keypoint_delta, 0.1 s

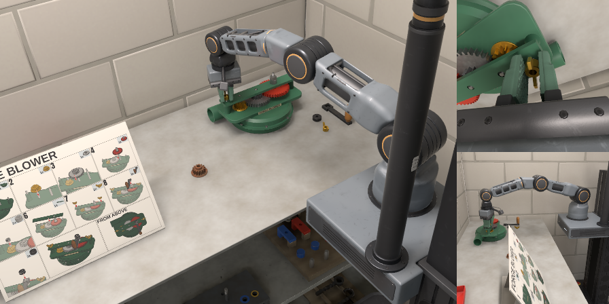R -70 880 1404, 0 100 1, -98 0 -20, 17. Base. Camera 1015, -4 62 78, 100 7 0

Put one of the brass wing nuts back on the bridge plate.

R500504500483500497516500503 B500500500
